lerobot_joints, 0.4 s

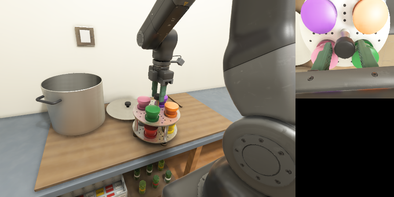R joints -6 28 104 0 48 94, 456 -24 196, 0 0 -100, -100 -3 0, 45. Torso joints 515. Base. Camera 9 272 451, 78 -43 -45, -46 -89 7
{"j1.pos": -5.9, "j2.pos": 28.0, "j3.pos": 104.2, "j4.pos": 0.1, "j5.pos": 47.6, "j6.pos": 94.0, "grip.pos": 41, "t1.pos": 515.4, "forward.pos": 0.0, "left.pos": 0.0, "turn_left.pos": 0.0}

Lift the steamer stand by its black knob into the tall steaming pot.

{"j1.pos": 1.9, "j2.pos": 28.7, "j3.pos": 101.5, "j4.pos": 13.8, "j5.pos": 50.5, "j6.pos": 81.9, "grip.pos": 41, "t1.pos": 515.4, "forward.pos": 0.0, "left.pos": 0.0, "turn_left.pos": 0.0}
